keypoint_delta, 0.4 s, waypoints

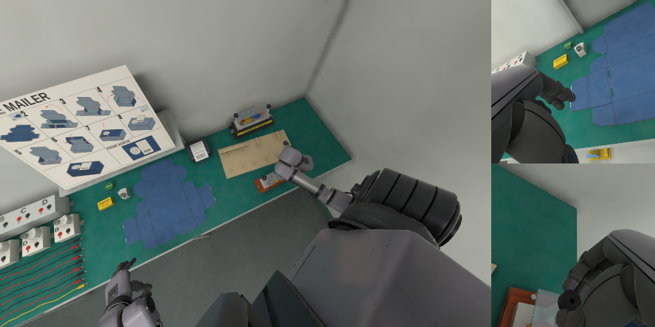R 286 817 306, 0 100 0, 99 0 11, 21, tips 15 29 124, 22 64 125, 5 65 125, -12 42 57, -28 40 51. L -397 723 -166, 0 100 0, 74 0 -67, 96, tips 15 12 123, 26 -105 124, 5 -106 125, -16 -106 122, -40 -102 103. Base. Camera 1729, 0 93 36, 100 0 0

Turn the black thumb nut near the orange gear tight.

R500501501508499471492500527t500497500i500503500m500501500r500499501l500499501 L500500499 B500500500
